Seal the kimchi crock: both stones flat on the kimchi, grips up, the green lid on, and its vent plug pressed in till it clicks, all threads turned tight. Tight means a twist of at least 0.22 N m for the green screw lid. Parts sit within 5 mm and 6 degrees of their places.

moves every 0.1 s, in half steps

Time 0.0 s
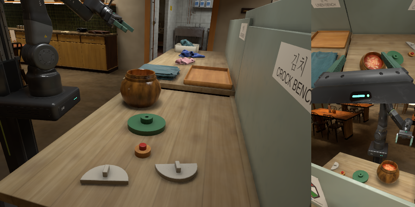C523 R466516531583554484483497402110e368435482

R500500498
R500508482498504502500
R500518454496508502460
R502530423495514505460
R502540403495520507460
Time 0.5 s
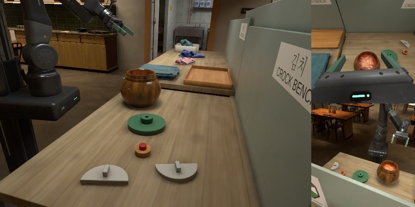C523 R466521519580556476475493403110e368435481

R501546393495522507500
R499548391495524507460
R499548391497526506464
R499546391497530506500
R499546391497530508500
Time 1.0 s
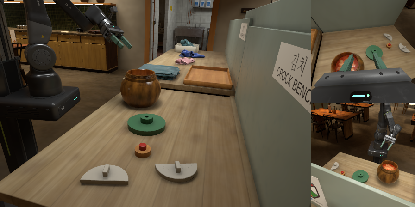C523 R466533490568559456454488412048e370435483

R499548391499532508500
R499548391499532508500
R497548394499532508500
R497546394501534508500
R497548394503534506500
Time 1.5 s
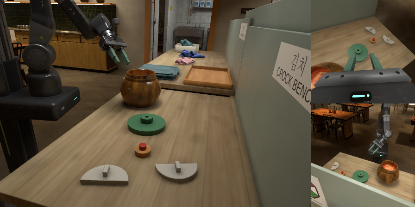C523 R466546461547564439431484429044e383436486

R497548394503534506500
R497548396503534506500
R497548396504532503500
R497548396504532501500
R497548398504532501500
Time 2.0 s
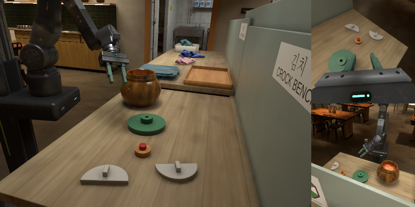C523 R465560432525568431414484453044e403441480

R500548399504530500500
R499548399504528498500
R499548399505526495500
R500548399505526495500
R500548399503524494500
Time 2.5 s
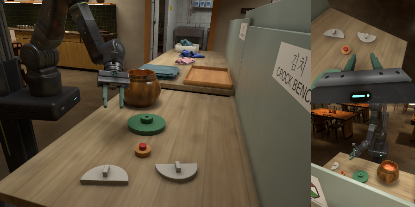C523 R465573405509572431404488475044e420450463

R501550399503522492500
R502550401503522492500
R502550403501522492500
R502552403501520490500
R503552409501516490500
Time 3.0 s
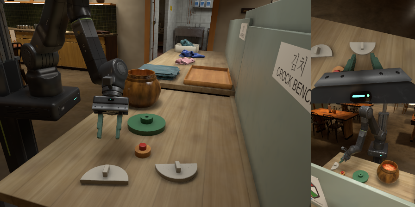C523 R466586381501573431400495493044e429463443

R502550417501514492500
R501538441499510494500
R500524470500504496500
R501510490500502498500
hold
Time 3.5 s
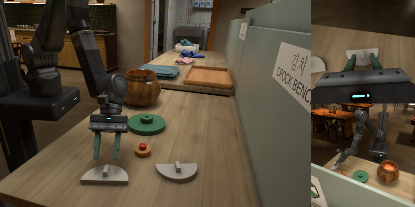C523 R466596367499573432400500501044e432472431

R500500500
hold
hold
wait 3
R498496502
R497494504
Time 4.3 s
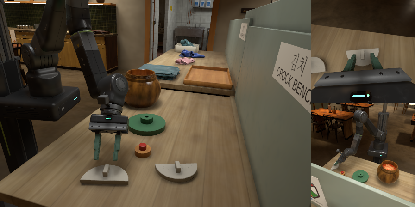C523 R466596367499573432400500501044e433473431

hold
hold
hold
R501508490
R502518482
R501524480
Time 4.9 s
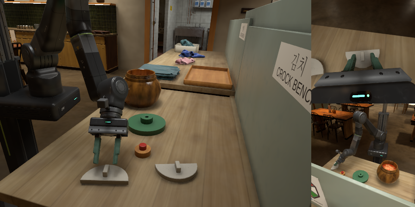C523 R466598364499573432400500501044e433474430

R502526486
R501520492
R498512496500500498500
hold
hold
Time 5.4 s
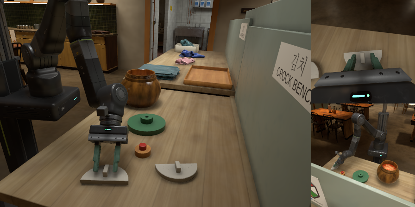C523 R466602362499573432400500501044e434478426

hold
R500498502500498500460
R500498502500500500460
R498498502500500500460
hold
R498498500500500500473
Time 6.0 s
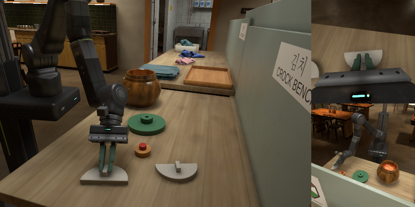C523 R467602362500573432400500501013e434478426

hold
hold
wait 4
R497470508498500498500
R496442519498498498500
R496428547500494500500
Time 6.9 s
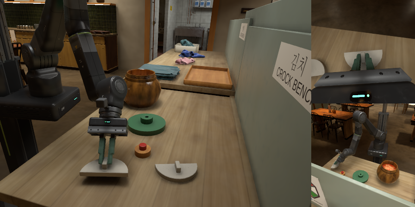C523 R466597364500573432400501500013e432474429

R493430575500490502500
R494436594500488502500
R492444598500486504500
R492450600500486504500
R493452602502484504500
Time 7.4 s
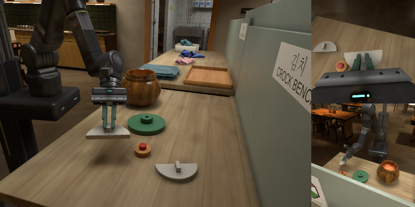C523 R465581387506574433401498489013e424458447

R493454604502482504500
R493456604500482504500
R495460603500480502500
R495462605500478502500
R495462605500476502500
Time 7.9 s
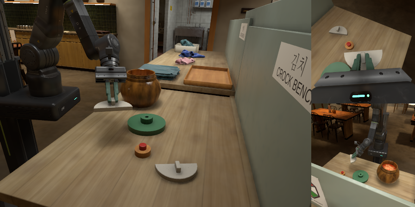C523 R463569418518575436405496469013e414446466

R497462607500474500500
R497464607500472498500
R497466607500472498500
R499468607500470498500
R501468609500468498500
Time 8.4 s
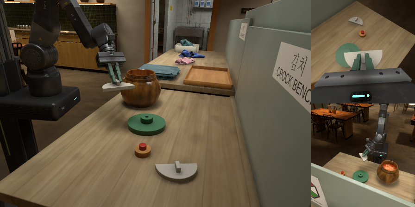C523 R463560446535574442416497445013e398439481

R502468611501468496500
R502470613501466496500
R502474613501466496500
R504474612501466496500
R506476612503466496500
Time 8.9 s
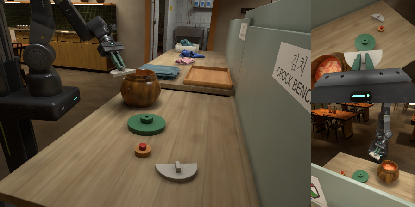C523 R463552476553573457437500422013e383436487

R506480614503466496500
R508484614503468496500
R512488613502470498500
R519500604500476502500
R521512588500482504500
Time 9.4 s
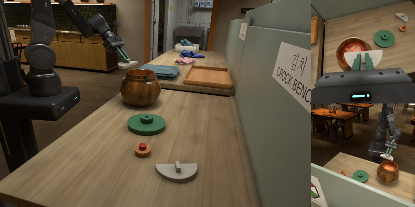C523 R466550505563573473459502409013e381436491

R519514556499490504500
R513510525
R507506505
R502502500
R500500500
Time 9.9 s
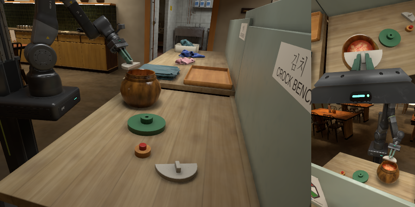C523 R469553511563573474461501408013e386438496

hold
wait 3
R500498498
R500500496
R500500496
hold
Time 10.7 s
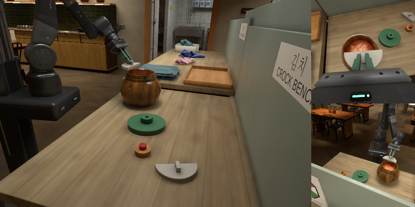C523 R469553510563573474461501408013e387438496

R500498498
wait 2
R512498502
R525500505
R531504506
R529506506500500500500
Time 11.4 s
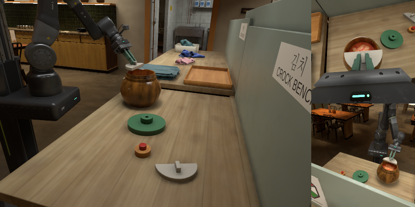C523 R474554511563574474461501408013e390439498

R521510503
R512516502
R504524501
R500530500
R498536498
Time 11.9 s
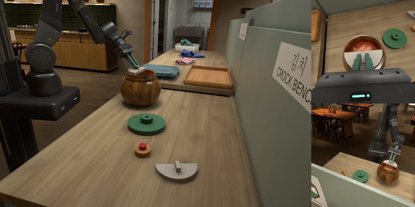C523 R477560512563573474461500408013e398441502

R498538498
R498534498
R498526498
R498518498
R498510498
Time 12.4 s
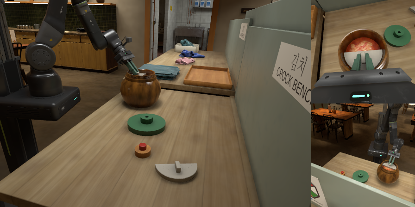C523 R477569512563573474461500408013e406445505

R500502500
hold
hold
hold
R500502498500500500514
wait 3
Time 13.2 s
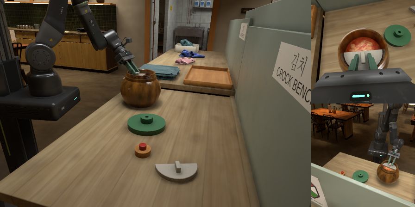C523 R477569512563573474461500408027e407445505

hold
hold
R498488500
R498464500
R502446486502504498500
R513442458503512494500
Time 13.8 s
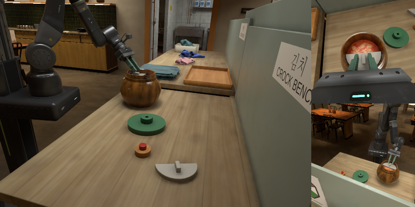C523 R477563511563573473460501408027e401442502

R523454429503520494517
R529476406500526496500
R531494393498530498500
R533506391496530500500
R533510391494530503500
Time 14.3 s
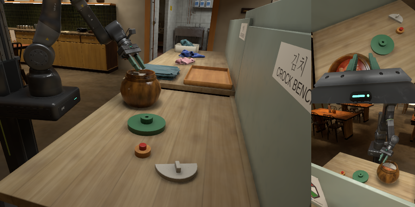C523 R485557487557572460440502420044e402441494

R531514391496530502500
R531516391496530502500
R531520391496528502500
R531522393496528502500
R529522394496528502500
